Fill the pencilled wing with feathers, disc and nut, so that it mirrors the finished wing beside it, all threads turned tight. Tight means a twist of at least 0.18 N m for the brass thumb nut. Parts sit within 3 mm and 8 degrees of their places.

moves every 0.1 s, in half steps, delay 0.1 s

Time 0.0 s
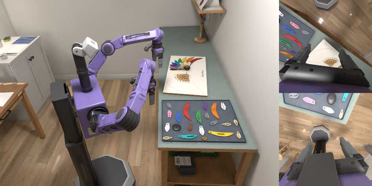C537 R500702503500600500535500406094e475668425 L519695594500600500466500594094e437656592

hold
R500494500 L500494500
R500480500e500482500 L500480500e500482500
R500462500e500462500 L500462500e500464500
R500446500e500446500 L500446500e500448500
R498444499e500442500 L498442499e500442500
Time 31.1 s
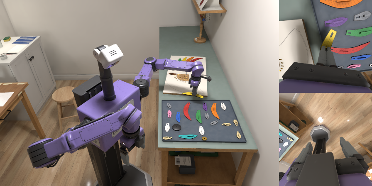C537 R482691395500600500439500421094e402657374 L582745568501600500467500406005e503698600

L469500605502394501500
L469500605500394500500
L469500605500394500500
L468500607500394500500
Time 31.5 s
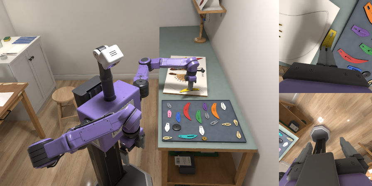C537 R482691395500600500439500421094e403657375 L578745585500600500523500403005e495700602

L468500607500394500500
L468504602500396500500
L470510599500400500500
L472518589502408501500
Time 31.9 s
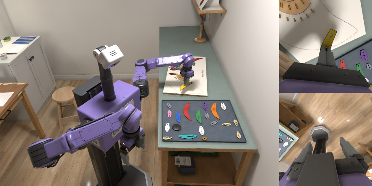C537 R482691395500600500439500421094e403657375 L573745601501600500572499431005e489703602

L477528580502420501500
L479538565502434501500
L485548548500450500500
L490548531500468500500
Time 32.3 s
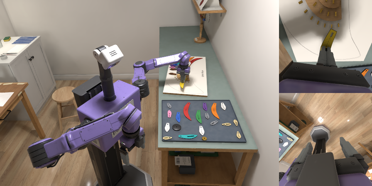C537 R482691395500600500439500421094e403657375 L569750613500600500594500467005e487707602

L496542518500482500500
L498530508
hold
hold
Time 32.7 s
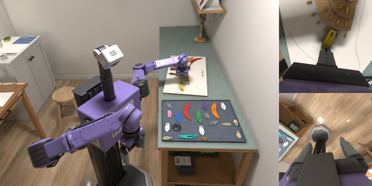C537 R482691395500600500439500421094e403657375 L569756616500600500597500477005e486710601

hold
hold
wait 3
L500504500
L500508500
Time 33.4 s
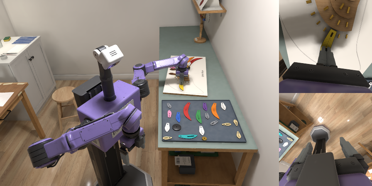C537 R482691395500600500439500421094e403657375 L569757616500600500597500477005e486710601

L500512500
L500512500
hold
hold
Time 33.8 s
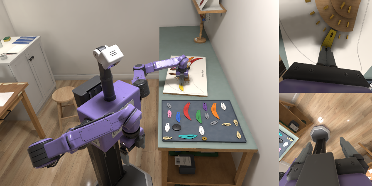C537 R482691395500600500439500421094e403657375 L569758616500600500597500477005e486711601

hold
hold
L500500500500500500511
hold
hold
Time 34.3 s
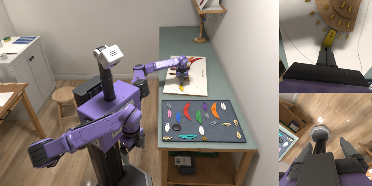C537 R482691395500600500439500421094e403657375 L569758616500600500597500478016e486711601

hold
L500486500
L500464500
L511444481
L530434448
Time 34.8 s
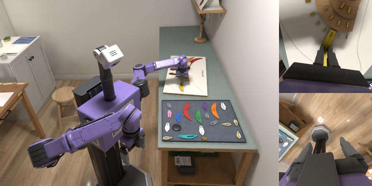C537 R482691395500600500439500421094e403657375 L569756616500600500597500478016e487709601

L555440411
L573456382500502500500
L584474365
L588486356
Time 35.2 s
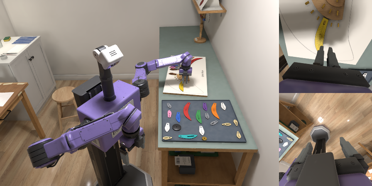C537 R481691395500600500439500421094e403657375 L577747603500600500597500477016e496707601

L589494354e604490482
L590496352e608488475
L590498352
L590500352
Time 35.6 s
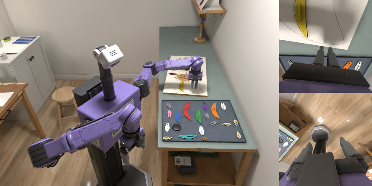C537 R482691395500600500439500421094e402657375 L591746581500600500597500477016e512706598

L588502356500502500500
L585508361
L578514371
L569524387
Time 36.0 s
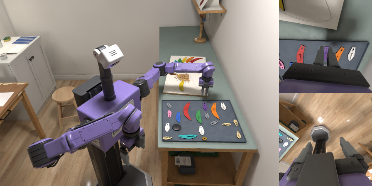C537 R482691395500600500439500421094e402657375 L604747559499600501597501476016e530703589

L556532407
L543542430
L529544454
L517540475
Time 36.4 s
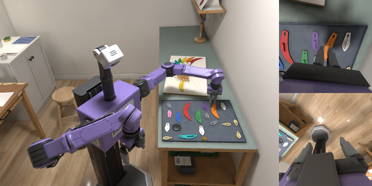C537 R482691395500600500439500421094e402657375 L613753543499600501597501476016e539700582

L508528488
L504516497
hold
hold
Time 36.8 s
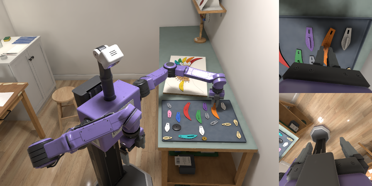C537 R482691395500600500439500421094e402657375 L614756542500600500597501476016e540700581

hold
hold
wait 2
L499512502
L499522502
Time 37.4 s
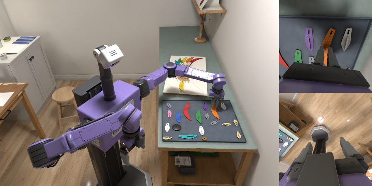C537 R482691395500600500439500421094e403657375 L614757542500600500597500476016e540700581

L499526502
L500524500
L500520500
L500518500
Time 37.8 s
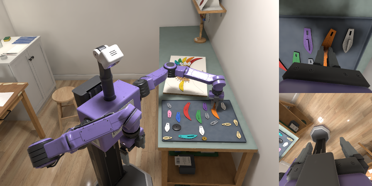C537 R482691395500600500439500421094e402657375 L614760542500600500597500476016e540700581

hold
L500508500
hold
hold
L500504500500502500500
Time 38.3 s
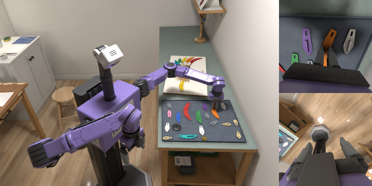C537 R481691395500600500439500421094e403657375 L614762542500600500597500476016e540700581

hold
hold
L500504500500500500484
hold
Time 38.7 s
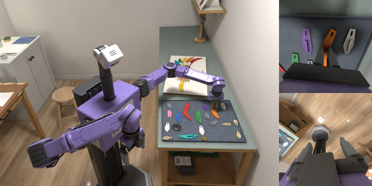C537 R481691395500600500439500421094e403657375 L614762542500600500597500475006e540700581

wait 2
L500500500
L500480500
L498456504
L488428525500498500500
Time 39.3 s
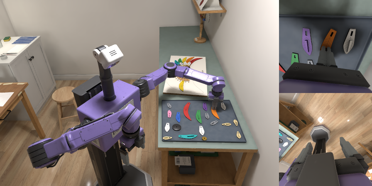C537 R482691395500600500439500421094e402657375 L614761542500600500597500476005e540700581

L472412553500494500500
L452420590500490500500
L438438619500488500500
L427462636499486502500e410522561
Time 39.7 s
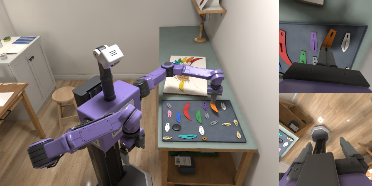C537 R482691395500600500439500421094e403657375 L609747553501600500598499479005e532702587

L423480645501484503500
L421492648501484503500
L420496650502484501500
L419500652502484501500
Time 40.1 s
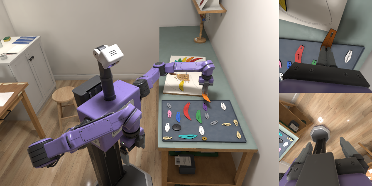C537 R482691395500600500439500421094e403657374 L597745575500600499599500487005e517706596

L420502650502484501500
L423508645502484501500
L427514636502486501500
L435524620500488500500
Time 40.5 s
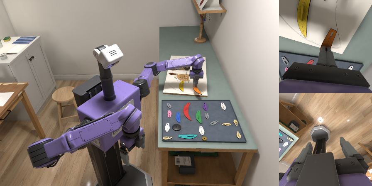C537 R482691395500600500439500421094e403657374 L587745595500600500600500495005e503708600

L446534602500490500500
L459544576500492500500
L472548553502494501500
L483544530
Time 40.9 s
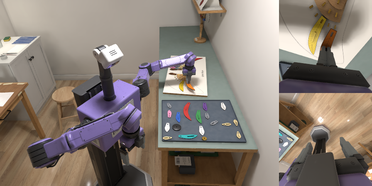C537 R481691395500600500439500421094e402657374 L578752612500600500600500500005e496710601

L491536514
hold
hold
L500504500
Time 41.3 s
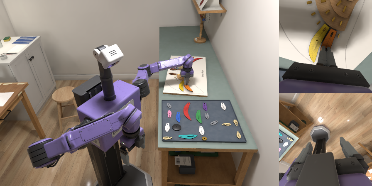C537 R482691395500600500439500421094e402657374 L577756613500600500600500501005e495712601

hold
hold
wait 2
L500504500
L500508500
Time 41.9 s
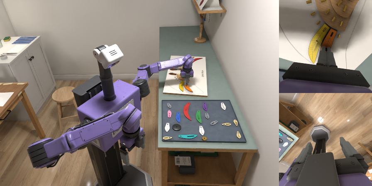C537 R482691395500600500439500421094e402657374 L577756613500600500600500501005e495712601

L500510500
L500510500
L500508500
hold
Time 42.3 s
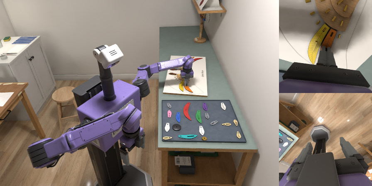C537 R482691395500600500439500421094e402657374 L578758614500600500600500501005e495713600

L500502500
hold
hold
L500500500500500500511
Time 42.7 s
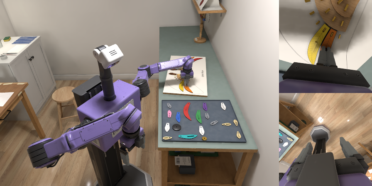C537 R482691395500600500439500421094e402657374 L578758614500600500600500501010e495713600

hold
hold
hold
L500488500
L500468500
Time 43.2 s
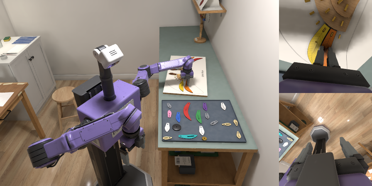C537 R482691395500600500439500421094e402657374 L578758614500600500600500501016e495713600

L498448481500502500500
L491434449500508500500
L487438409500512500500
L480452377500518500500
